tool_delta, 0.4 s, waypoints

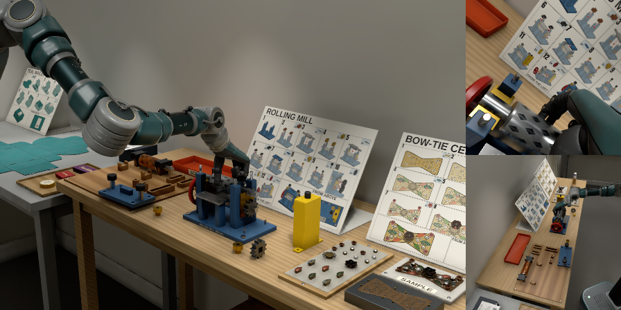R -12 545 1484, -5 100 -6, 71 8 70, 51, tips 15 14 124, 24 80 125, 6 80 126, -10 40 68, -21 39 59. Base. Camera 648, 0 29 96, 100 0 0

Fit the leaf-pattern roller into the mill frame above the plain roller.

R499495453500500500501t500500500i500501500m500500500r500500500l500500500 B500500500
